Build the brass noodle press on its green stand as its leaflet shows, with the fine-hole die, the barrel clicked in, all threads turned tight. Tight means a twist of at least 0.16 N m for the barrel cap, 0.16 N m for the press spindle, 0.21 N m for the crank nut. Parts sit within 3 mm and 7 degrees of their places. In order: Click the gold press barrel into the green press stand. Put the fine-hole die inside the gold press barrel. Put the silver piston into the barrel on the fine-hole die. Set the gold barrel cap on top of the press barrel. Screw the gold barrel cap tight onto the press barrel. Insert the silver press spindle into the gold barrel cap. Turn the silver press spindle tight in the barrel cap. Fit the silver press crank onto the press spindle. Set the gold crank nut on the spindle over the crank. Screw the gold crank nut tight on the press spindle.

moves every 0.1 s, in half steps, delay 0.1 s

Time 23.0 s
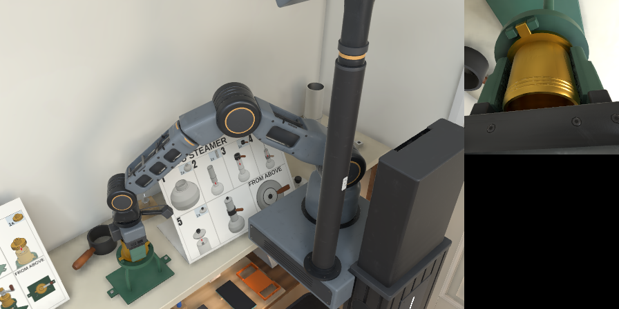C537 R429735459500600500549501413057e498638471

hold
hold
R502500502
R500486502
R500470500
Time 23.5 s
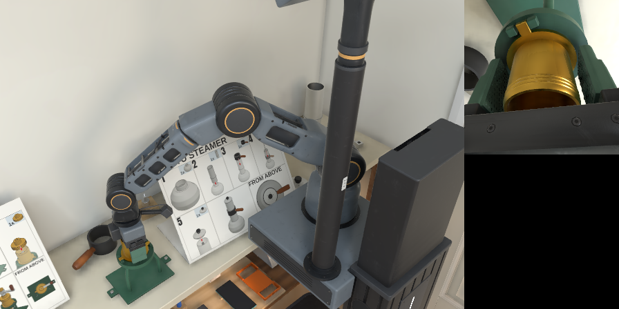C537 R429735459500600500549500413072e498638471

R500444500
R500422502500500500496
R510408516500502500500
R520408534500504500500
R534410558500506500500
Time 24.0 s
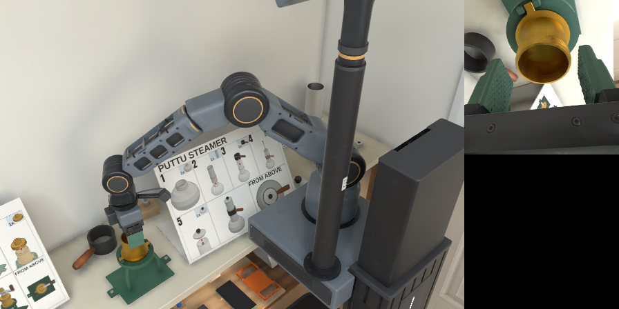C537 R429719460500600500548500412070e503631472

R543412574500508498500
R552414585500508498500
R553416589500508500500
R555420590500510500500
R556424594500512498500
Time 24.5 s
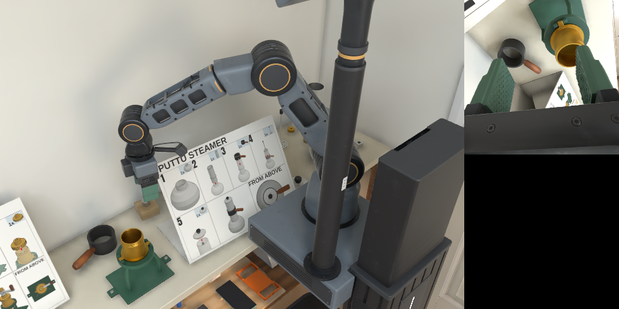C537 R441696479500600500542500409068e520617481

R559434599502514498500
R562444603502516500500
R565460608502518500500
R566474610500522498500
R567492614500526498500
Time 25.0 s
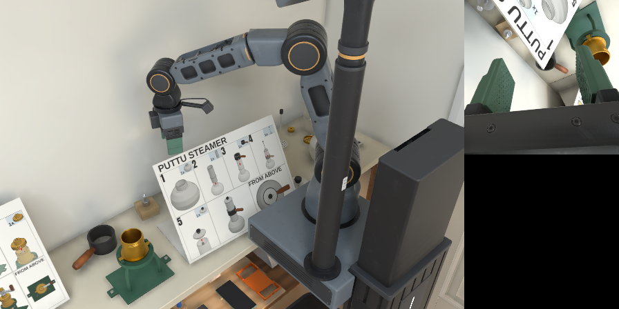C537 R457680504499600500530500405068e537609487

R569506614502528500500
R571522613502530500500
R568534610502530498500
R565546608502532498500
R565554606502532500500
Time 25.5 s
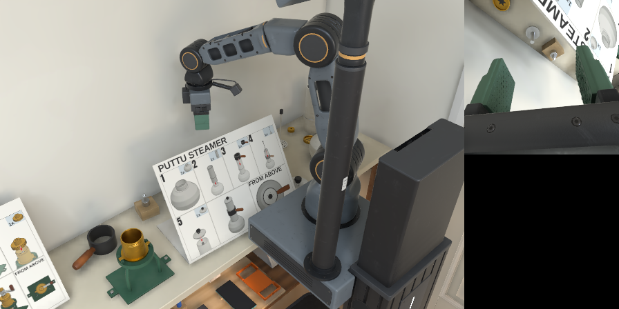C537 R477684535500600499503499400068e545608493

R565556604502532500500
R565556604502532500500
R563558605502534498500
R565558604502534500500
R565558604502532500500
